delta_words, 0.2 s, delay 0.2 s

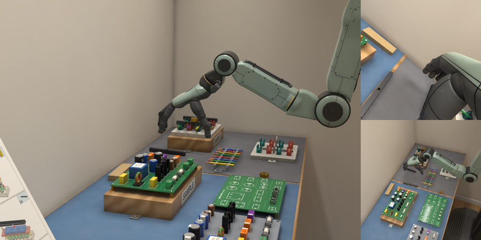R 21 363 1516, 0 100 9, -96 -2 27, 115, tips 19 -21 143, 27 134 145, 6 134 145, -16 134 140. Base. Camera 1320, 0 21 98, 100 -2 0

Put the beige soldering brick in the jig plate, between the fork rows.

R left 1 down 41 tipaway 0t500500500i500499500m500500500r500500500 B500500500
